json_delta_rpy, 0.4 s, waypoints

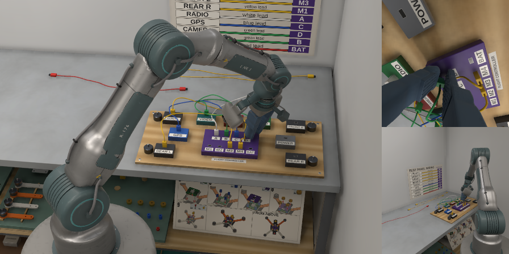R 272 -519 828, 20 14 -97, -44 90 4, 11. Base. Camera -950 -65 1964, 74 -17 -65, -24 -97 -3

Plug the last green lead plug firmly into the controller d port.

{"arm": {"position": {"x": 17.9, "y": -3.4, "z": 3.4}, "rotation": {"roll": -5.3, "pitch": 13.1, "yaw": -2.3}, "grip": 0.01}, "base": {"forward": 0.1, "left": 0.3, "turn_left": 0.0}}
